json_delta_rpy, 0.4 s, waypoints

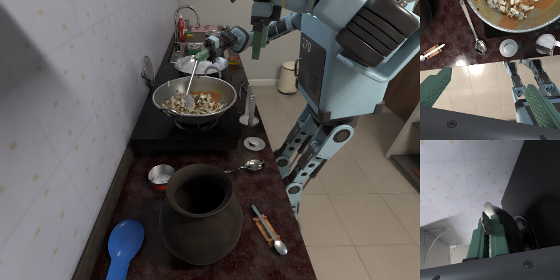R 555 -111 1086, 73 64 -23, -6 -27 -96, 5. L 361 257 1242, 0 1 -100, -35 -93 -1, 108. Base. Camera 520 945 1453, -1 -78 -62, -100 2 -1

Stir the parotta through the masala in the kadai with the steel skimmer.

{"right": {"position": {"x": 0.3, "y": 0.1, "z": -0.4}, "rotation": {"roll": -0.5, "pitch": 0.1, "yaw": -0.2}, "grip": 0.00}, "left": {"position": {"x": 0.3, "y": -0.7, "z": -0.6}, "rotation": {"roll": -0.1, "pitch": 0.1, "yaw": 0.3}}, "base": {"forward": 0.2, "left": -0.2, "turn_left": 0.0}}
